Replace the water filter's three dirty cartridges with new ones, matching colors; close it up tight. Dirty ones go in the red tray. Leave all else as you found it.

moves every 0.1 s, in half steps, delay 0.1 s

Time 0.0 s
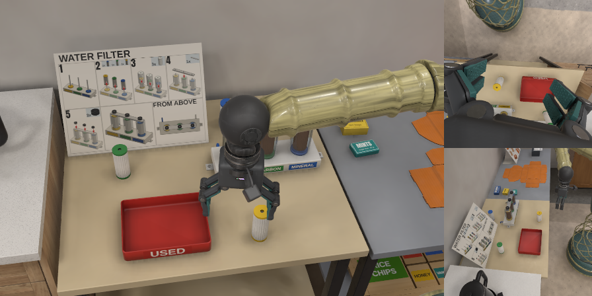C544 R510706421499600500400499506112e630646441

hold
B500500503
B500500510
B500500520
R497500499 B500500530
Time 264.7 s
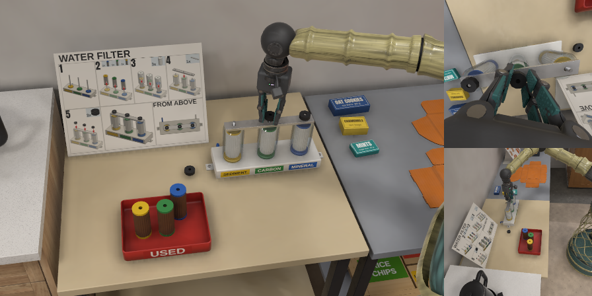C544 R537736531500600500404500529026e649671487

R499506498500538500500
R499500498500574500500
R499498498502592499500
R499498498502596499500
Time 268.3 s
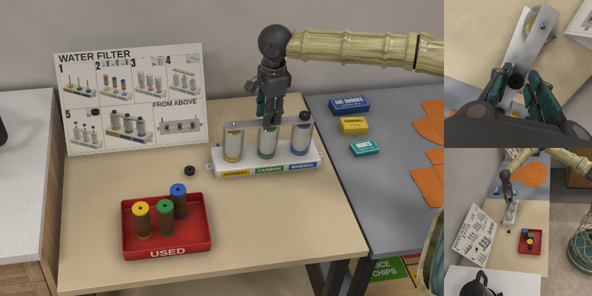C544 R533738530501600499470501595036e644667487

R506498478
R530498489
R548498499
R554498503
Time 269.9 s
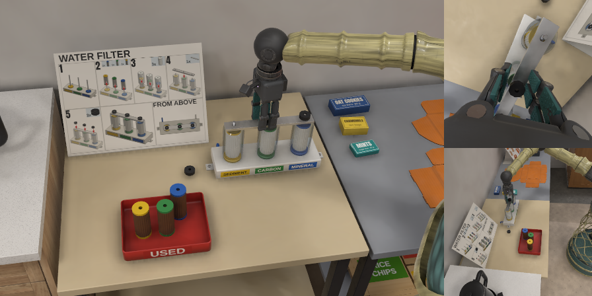C544 R533739529500600501469499595036e647667486

R545496509
R522496517
R493496518
R466500506
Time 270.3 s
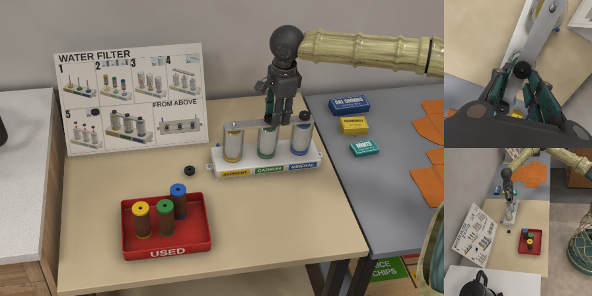C544 R542738533499600501470499595034e653671485

R447500494
R445500493
R457498490
R481498480
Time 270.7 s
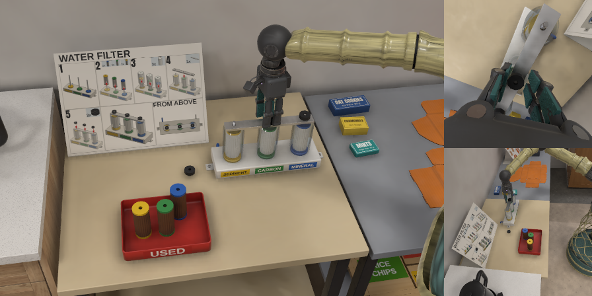C544 R534738531501600499470501595036e645667486

R504498479
R531498491
R548498499
R554498503
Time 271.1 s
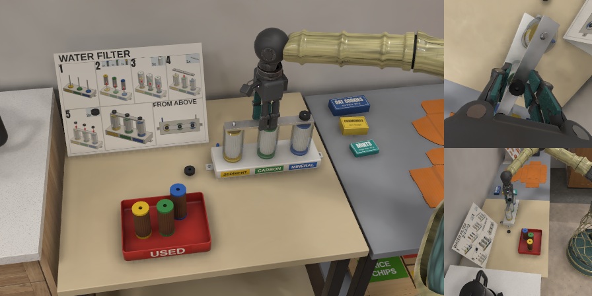C544 R534739529500600501470499595036e647667486

R543496508
R520496517
R494496518
R467498505
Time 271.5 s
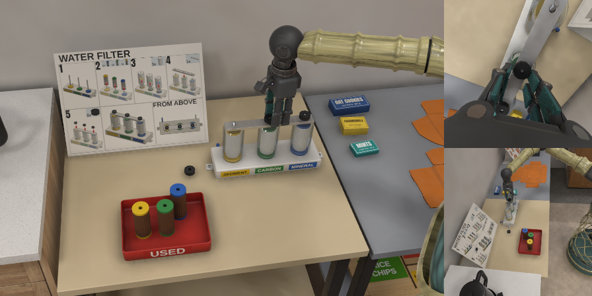C544 R542738533499600500470500595034e652670485

R457498497
R468498503
hold
R499498509
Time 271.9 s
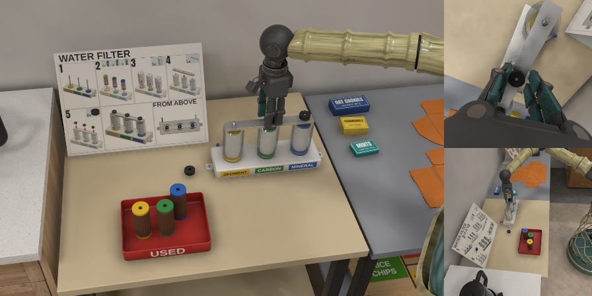C544 R536739532501600499469501595036e647668486

hold
R492498506
R471498499
R461498491
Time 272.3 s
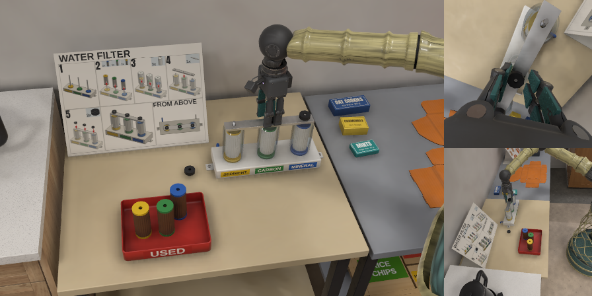C544 R536739531501600499470501595036e645667486

R473498479
R503498477
R528498494
R537500506
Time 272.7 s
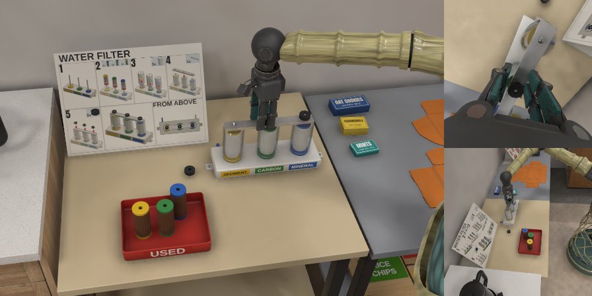C544 R532739529500600501470499595036e646667486

R527500508
R514500507
R504498505
R498500501
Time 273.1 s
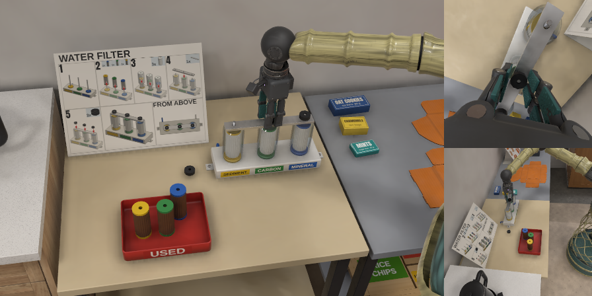C544 R537739531500600500470500595034e649668486

hold
R498498496500500500483
hold
hold
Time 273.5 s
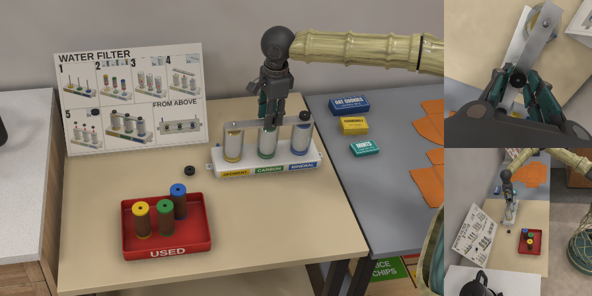C544 R537739531500600500470500595029e649668486

hold
R499498498500512500500
R499498498500544500500e498500501
R499498498499568498500
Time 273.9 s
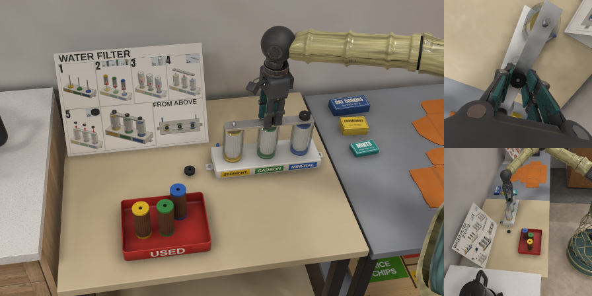C544 R537739531500600500473500596027e649668486

R499498498499568498500
R499498498500552500500
R499498498500528500500
hold
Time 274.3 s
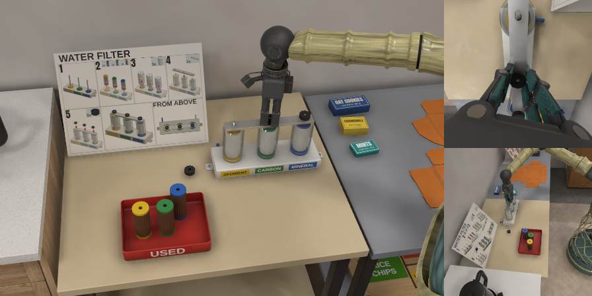C544 R537739531500600500517500599026e648667486

hold
R499498498500506500519
hold
hold
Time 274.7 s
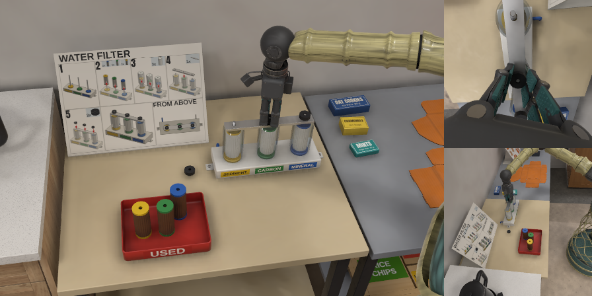C544 R537739531500600500520500598029e648667485

hold
hold
hold
R499474498502496499500
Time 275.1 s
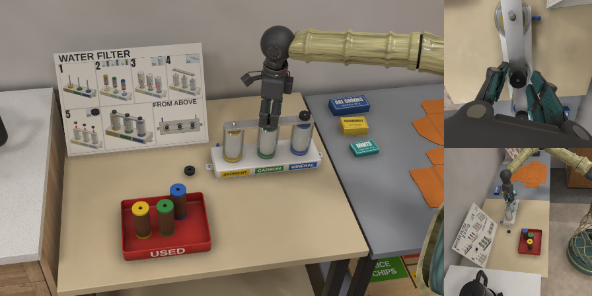C544 R537739531500600500522500598046e648666485

R495448498502494499500
R475430493500490500500
R453430487500486500500
R428458483499486498500
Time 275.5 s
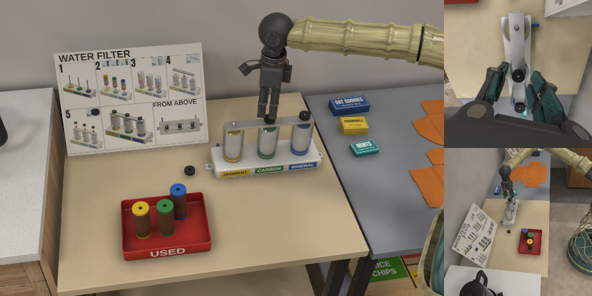C544 R533727530500600500516500599046e646663485

R413494479499486498500
R408520479500488500500
R411532480501490502500
R412538477501490502500
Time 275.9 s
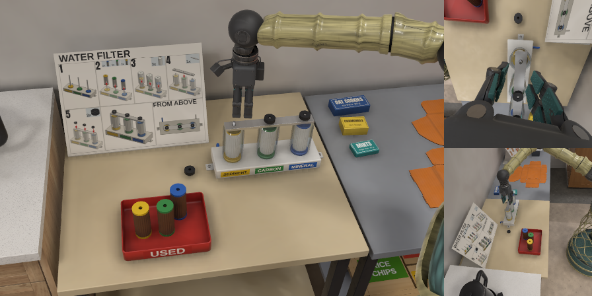C544 R515727526501600500506500600046e630656486

R412542477500490500500
R415548480500490500500
R420556482501490502500
R432566483501490502500
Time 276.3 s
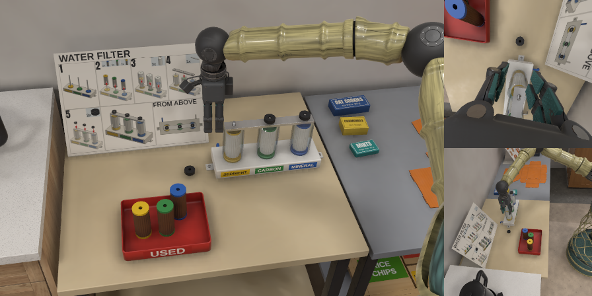C544 R494738521501600499498501600046e607657487

R442576486501488502500
R453586487501488502500
R466590491501488502500
R478588494501490502500
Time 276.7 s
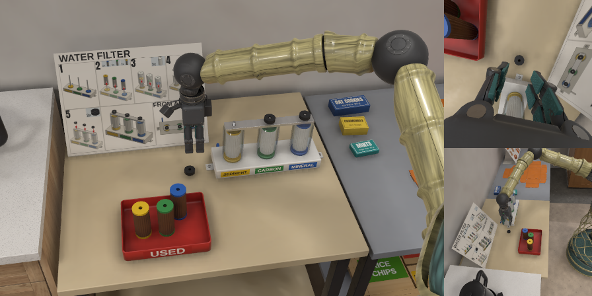C544 R483756518501600499488501599046e594664489

R490580498501492502500
R497562499
R500540500503498501500
R499520498
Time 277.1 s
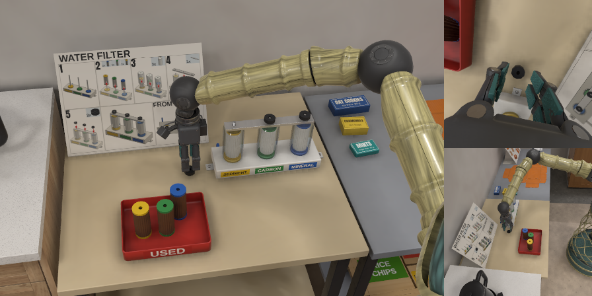C544 R481769518501600500485500599046e591669490

hold
hold
hold
hold
hold
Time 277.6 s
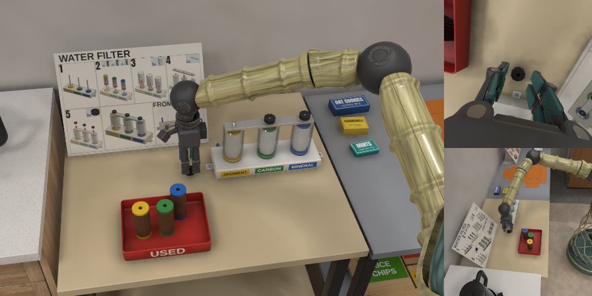C544 R481771518500600501484500599046e591670490

hold
R500516500
R500530500498500501500
R500534500
R500526500
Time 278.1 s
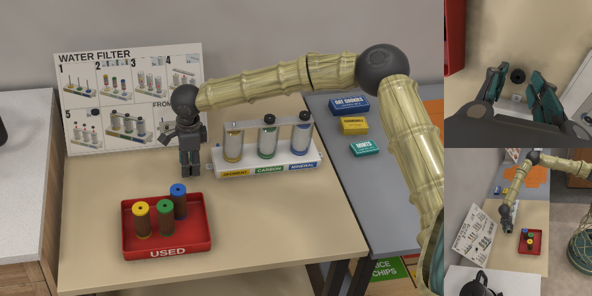C544 R481775518500600500484500599046e590672490

R501514497
hold
hold
R500498500500500500471
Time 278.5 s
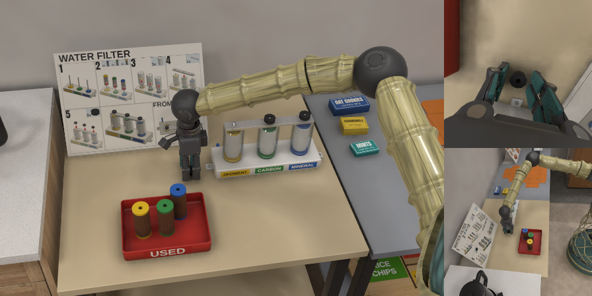C544 R481778518500600500484500599046e589674491

hold
hold
hold
hold
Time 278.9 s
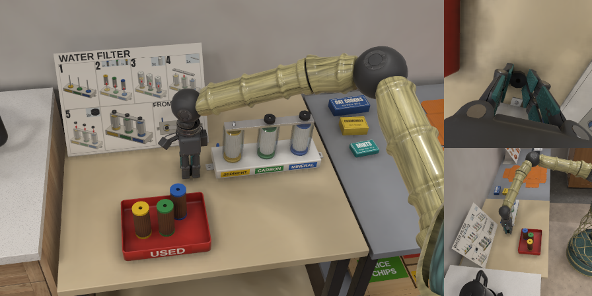C544 R481778518500600500484500599029e589674491

hold
R499486498
R499466498
R499438498
R499418498500498500500
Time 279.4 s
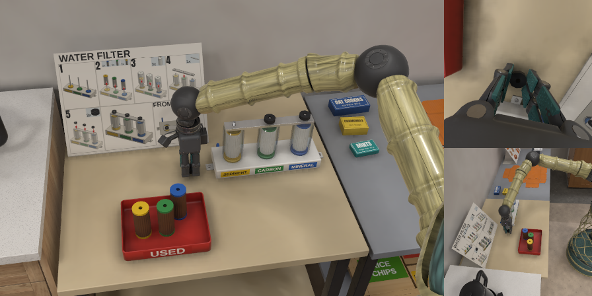C544 R481773518500600500484500599028e591671490

R499420498500494500500
R502428499499488498500
R506422504499466498500
R514410507500442500500
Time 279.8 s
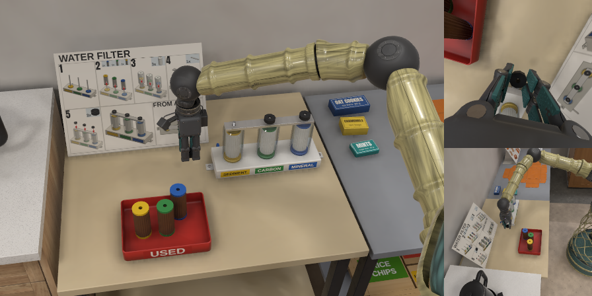C544 R481758518500600500480500598028e594666489

R532408513500428500500
R550416520500420500500
R569436529499418498500
R582454534499420498500
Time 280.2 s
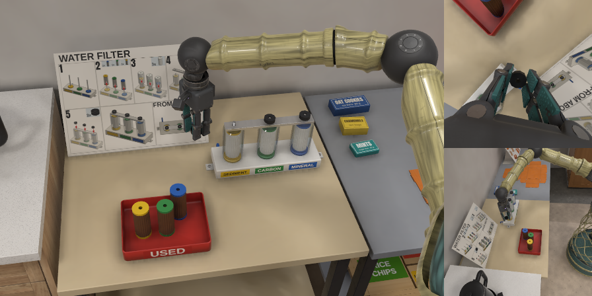C544 R488739521499600500434499575028e604662489

R587474536500428500500
R585490535500440500500
R568498527499456498500
R545500518499470498500
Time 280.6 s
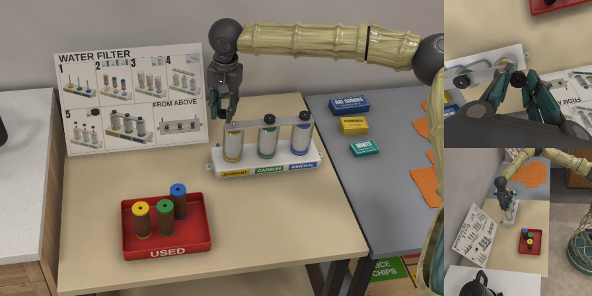C544 R507732529499600500404499529028e621665490

R521500508501484497500
hold
hold
R499500498
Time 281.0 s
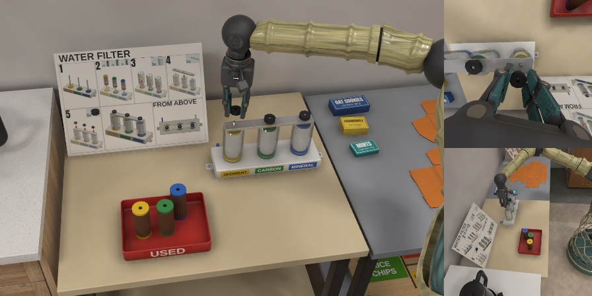C544 R513732531500600500401500515028e626667490

hold
hold
hold
R496502480
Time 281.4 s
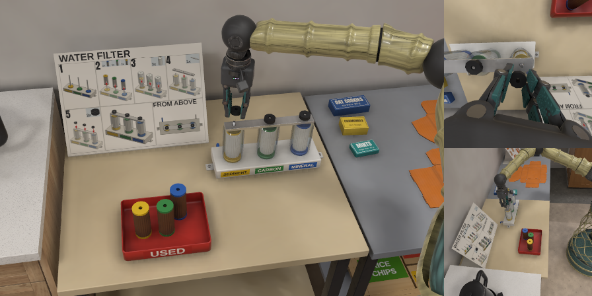C544 R513732531500600500401500516028e626667490

R493506464
R495508474
R498508490
R499512498498500501500
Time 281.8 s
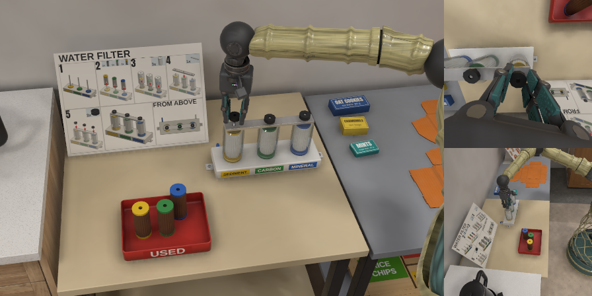C544 R512734527500600501401500516028e627666490

R500514500
R499508498
hold
hold
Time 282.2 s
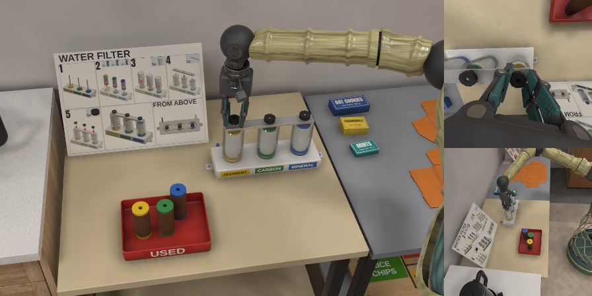C544 R512736527500600500401500516028e627667490

R499504498
R499508498500506500500
R502506499500538500500
R501500497500574500500
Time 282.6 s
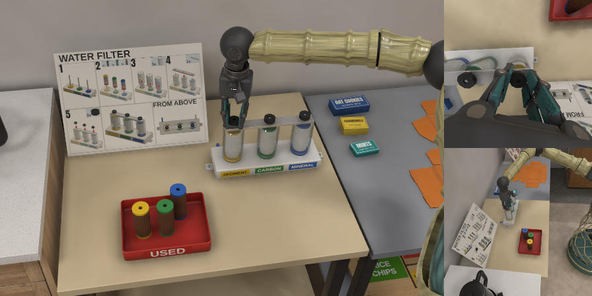C544 R512737527500600500404500527028e627667490

R501500497500594500500
R501500497500598500500
R501500497502584499500
R499500498502564499500
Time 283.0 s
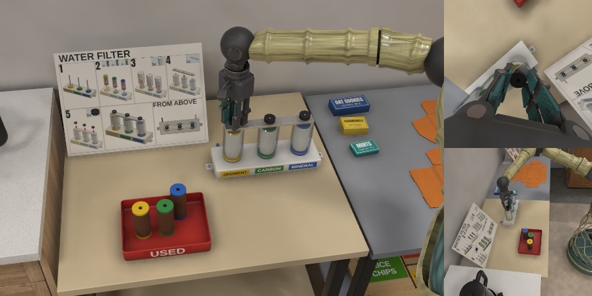C544 R512738527500600500443500582028e626664489

R499500498500538500500
R500500500500514500500
hold
hold
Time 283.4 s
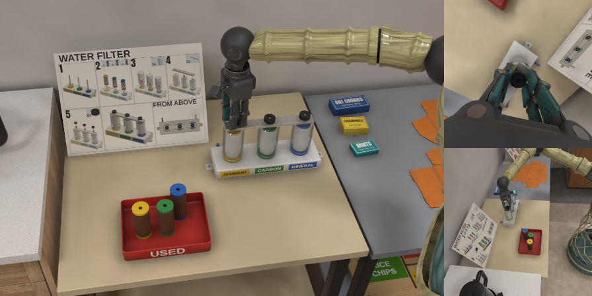C544 R512738527500600500457500591028e626664489

R499500498502500499510
R499498498502500499505
R499498498500500500500
hold
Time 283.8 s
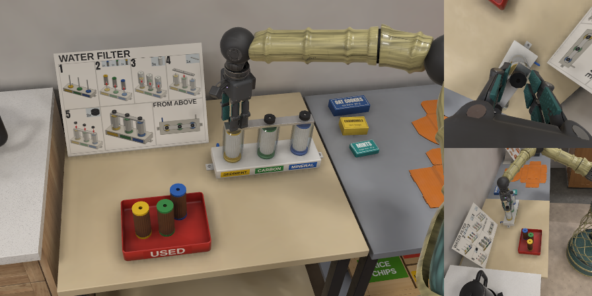C544 R512738527500600500458500591034e626663489

R508498499
R530498500
R537498506
R519500518
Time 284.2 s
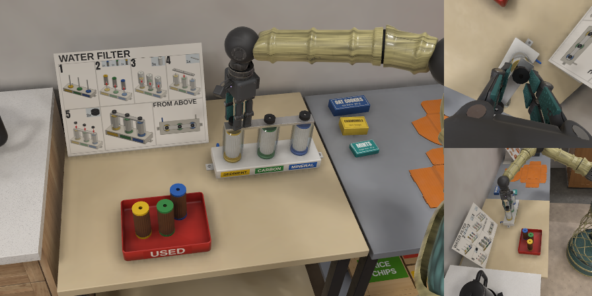C544 R516737528499600501458499591035e629664489

R490498517
R465498500
R449498487
R446498486e458496503
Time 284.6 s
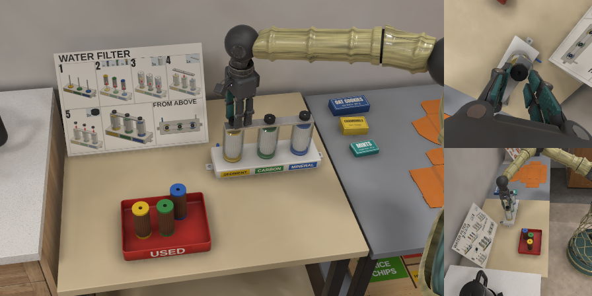C544 R513738528501600499457501590036e625664489

R456498484
R480498478
R506498478
R530498494
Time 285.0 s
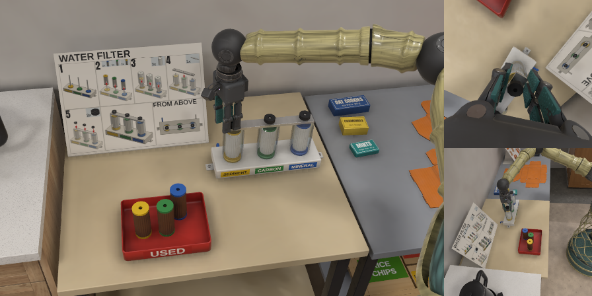C544 R508738524500600500458500591035e622663489

R546498506
R552498510
R543498514
R518498521
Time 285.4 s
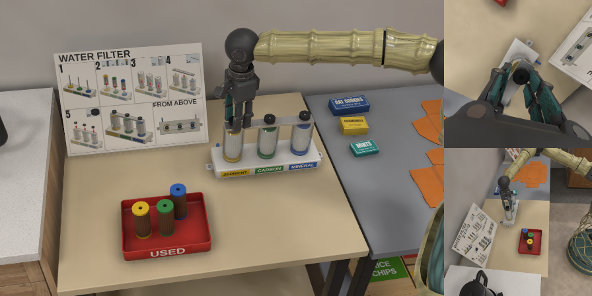C544 R516738527499600501457499590036e629665489

R492498517
R466498502
R454500489
R445500484
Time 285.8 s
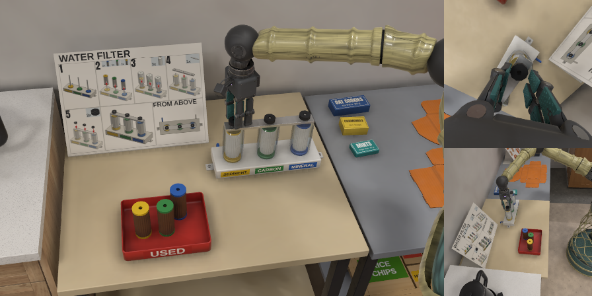C544 R513738528501600499457501590035e625664489

R455500482
R481498476
R508498479
R533498495
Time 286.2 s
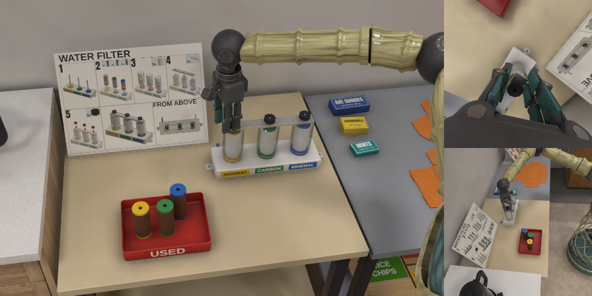C544 R508738524500600500457500590036e623663489

R547498508
R555498511
R543498514
R519498520
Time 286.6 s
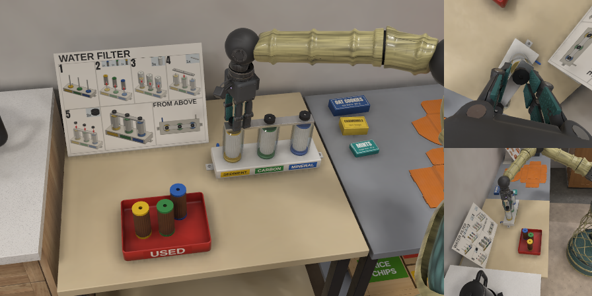C544 R515738527499600501457498590036e629665489

R490498517
R467500503
R451502488
R446500486
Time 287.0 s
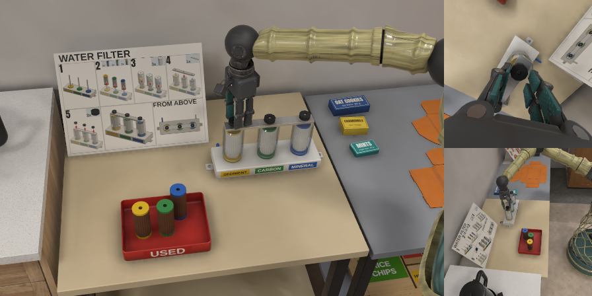C544 R514738528500600499457501590036e628665489

R456500484
R482500477
R508500479
R531500496
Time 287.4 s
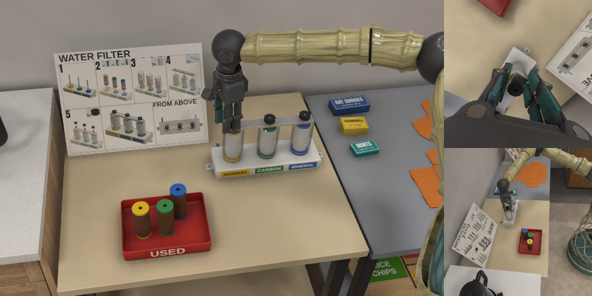C544 R508738524500600500457500590036e623663489

R546500506
R552500510
R543500514
R519500520
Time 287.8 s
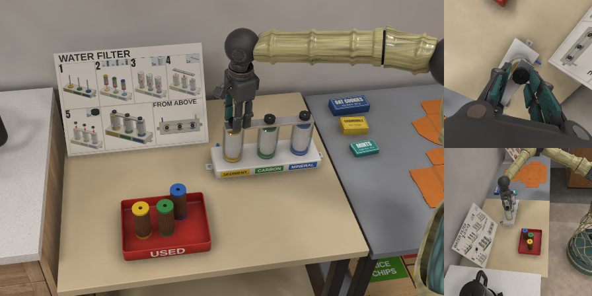C544 R516738527499600501457499590036e629664489

R492498517
R466498502
R451498488
R446498486
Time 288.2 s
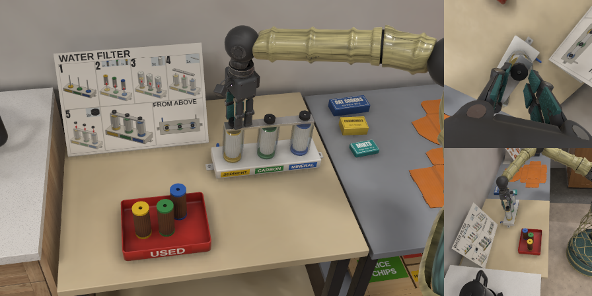C544 R513738528501600499457501590035e625664489

R455498482
R481498476
R508498479
R533498495
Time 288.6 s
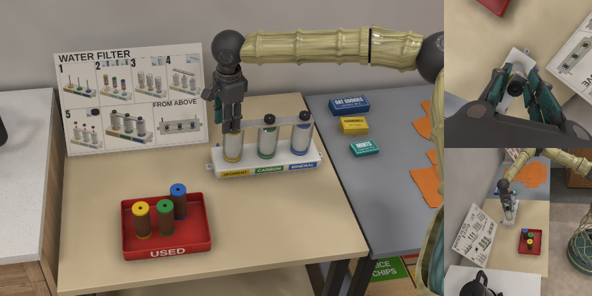C544 R507738524500600500457500590035e621663489

R547498508
R555498511
R543498514
R519498518
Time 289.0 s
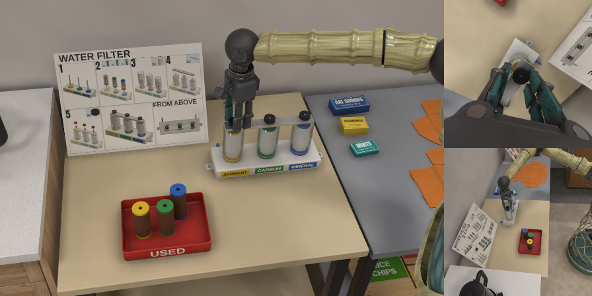C544 R516738527499600501457499590035e629664489

R490498517
R467498503
R460498493
R473498498
